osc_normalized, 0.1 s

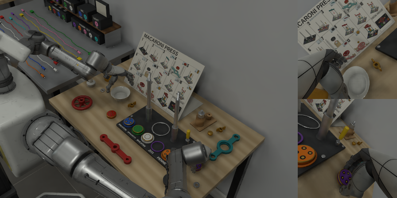R 572 -416 776, 0 0 -100, 96 29 0, 45, tips 13 19 134, 25 79 136, 6 80 135, -11 44 71. L 618 149 827, 0 0 -100, -99 16 0, 104, tips 8 16 129, 25 -118 132, 6 -120 131, -11 -121 127. Base. Camera -134 -847 1869, 52 53 -67, 73 -68 2

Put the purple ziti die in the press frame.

[0.000, 0.000, 0.000, 0.000, 0.000, 0.000, 0.24, 0.000, 0.039, -0.006, 0.001, 0.013, -0.005, -0.003, -0.020, -0.006, 0.000, 0.000, 0.000, 0.000, 0.000, 0.000, 0.000, 0.000, 0.000, -1.00, 0.000, 0.000, 0.000, -0.006, -0.003, 0.002, -0.006, 0.000, 0.002, 0.000, 0.000, 0.000, 0.000, 0.000, 0.000]
